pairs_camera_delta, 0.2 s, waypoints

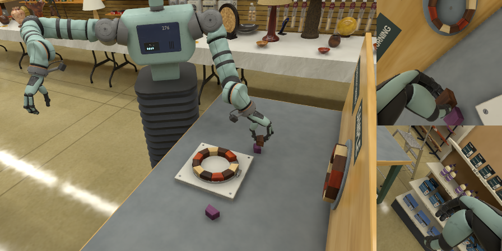R -537 -65 944, 7 82 56, -37 55 -75, 41, tips 12 12 104, 17 66 105, 4 67 105. L 266 47 952, 8 82 56, -98 -5 21, 20, tips 13 -24 104, 17 -56 105, 3 -56 105. Base. Camera 676, -8 -83 -56

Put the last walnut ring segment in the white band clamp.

R: position x=+0 y=+0 z=+0 rotation rx=-0.1 ry=-0.1 rz=+0.0 grip=+1 thumb thumb_x=+0 thumb_y=+0 thumb_z=+0 middle middle_x=+0 middle_y=+0 middle_z=+0 | L: position x=-50 y=+22 z=-25 rotation rx=-0.4 ry=-4.9 rz=-3.4 grip=-14 thumb thumb_x=+2 thumb_y=-19 thumb_z=-7 index index_x=+1 index_y=+13 index_z=-5 middle middle_x=+0 middle_y=+6 middle_z=-2 | base forward=+1 left=+0 turn_left=+0.0
